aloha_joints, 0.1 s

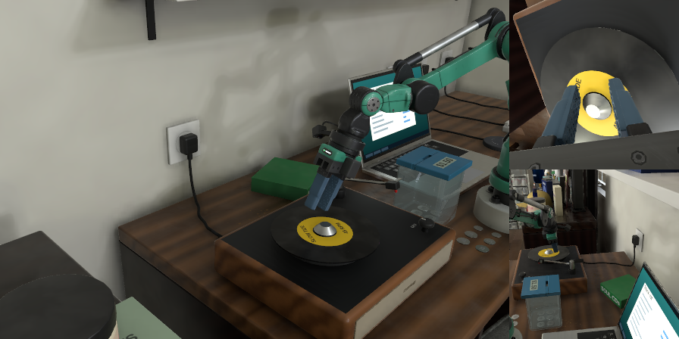R joints -22 34 113 2 66 -111, 432 178 128, 37 18 -91, -66 -63 -39, 28. Camera 545 889 508, -1 -91 -41, -100 0 2
[-0.378, 0.585, 1.977, 0.035, 1.149, -1.938, 0.36]

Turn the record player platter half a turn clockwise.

[-0.356, 0.620, 2.019, 0.055, 1.083, -2.027, 0.03]
